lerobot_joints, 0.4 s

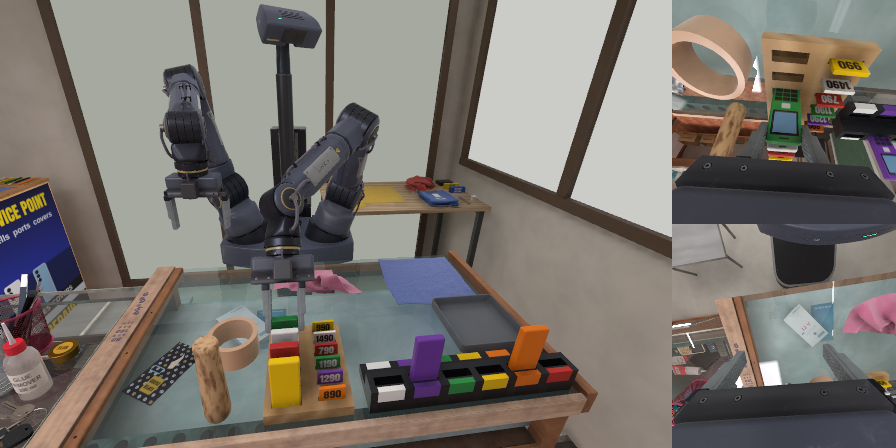R joints -51 10 -39 103 -14 74 17, 387 -183 1101, 0 0 -100, 0 100 0, 110. L joints -19 48 7 75 -58 44 59, 659 33 1019, 57 3 -82, -6 100 0, 45. Torso joints 530. Base. Camera 1100 83 1405, -91 8 -40, 8 100 2
{"right_j1.pos": -51.3, "right_j2.pos": 10.3, "right_j3.pos": -38.6, "right_j4.pos": 102.7, "right_j5.pos": -13.7, "right_j6.pos": 74.3, "right_j7.pos": 17.2, "right_grip.pos": 100, "left_j1.pos": -19.4, "left_j2.pos": 48.3, "left_j3.pos": 7.4, "left_j4.pos": 75.0, "left_j5.pos": -57.6, "left_j6.pos": 44.5, "left_j7.pos": 58.5, "left_grip.pos": 41, "t1.pos": 529.9, "forward.pos": 0.0, "left.pos": 0.0, "turn_left.pos": 0.0}

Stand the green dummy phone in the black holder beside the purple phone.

{"right_j1.pos": -51.3, "right_j2.pos": 10.3, "right_j3.pos": -38.6, "right_j4.pos": 102.7, "right_j5.pos": -13.7, "right_j6.pos": 74.3, "right_j7.pos": 17.2, "right_grip.pos": 100, "left_j1.pos": -19.5, "left_j2.pos": 47.5, "left_j3.pos": 8.1, "left_j4.pos": 74.0, "left_j5.pos": -56.4, "left_j6.pos": 46.2, "left_j7.pos": 56.9, "left_grip.pos": 37, "t1.pos": 529.9, "forward.pos": 0.0, "left.pos": 0.0, "turn_left.pos": 0.0}
